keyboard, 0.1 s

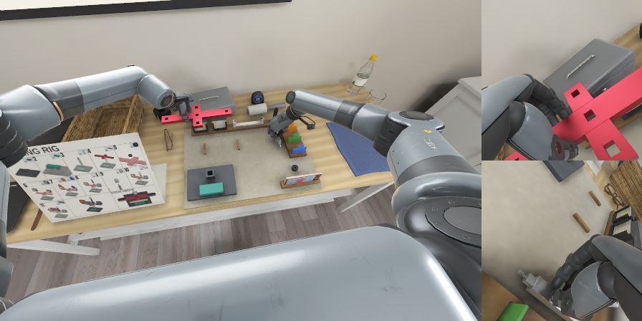R 174 657 552, 11 97 23, -98 15 -16, 0, tips 17 40 121, 24 56 124, 6 53 123, -13 40 66. L -225 528 548, 10 99 2, 15 0 -99, 29, tips 17 -23 124, 26 -69 124, 6 -68 124, -14 -43 56. Base. Head -10 58. Camera 704, 0 85 53, 100 0 0

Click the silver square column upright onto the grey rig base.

R> thumb 0 1 0 index 0 -2 0 L> x15
